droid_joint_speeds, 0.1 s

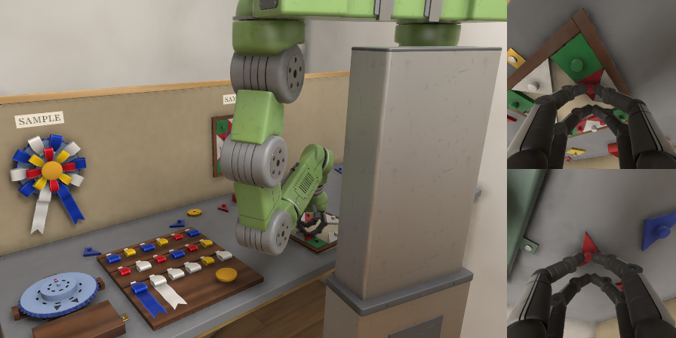R joints 34 40 9 39 155 84 67, 611 -559 889, 25 -18 -95, 58 81 0, 8, tips 18 -16 146, 18 8 146, -18 4 146, -18 -7 146. L joints -54 -18 20 109 131 117 81, 324 -67 894, 29 -12 -95, 37 93 0, 8, tips 18 10 145, 18 -14 146, -18 -4 146, -18 7 146. Torso joints 799. Base. Camera -634 553 1452, 86 -40 -31, -41 -91 0

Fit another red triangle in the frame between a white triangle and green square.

[0.00, -0.01, 0.01, 0.01, -0.01, 0.02, 0.00, 1.00, 0.000, 0.000, 0.000, 0.000, 0.000, 0.000, 0.000, 0.000, 0.000, 0.000, 0.000, 0.000, 0.00, 0.00, 0.00, 0.00, 0.00, 0.00, 0.00, 1.00, -0.001, 0.012, 0.006, 0.000, -0.013, 0.004, 0.000, -0.018, 0.013, 0.000, 0.018, 0.007, 0.000, 0.000, 0.000, 0.00]
